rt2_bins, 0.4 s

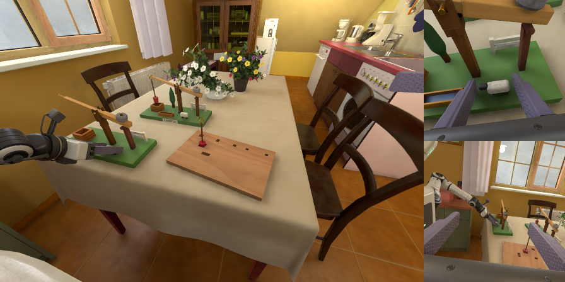R 375 -113 355, -1 100 -7, 100 1 -1, 128. L 422 559 43, 77 9 -63, 12 -99 0, 67. Base. Camera 150 35 418, 73 32 -60, 40 -92 0

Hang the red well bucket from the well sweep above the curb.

0 128 128 128 128 128 128 0 127 128 132 128 128 128 122 128 128 128
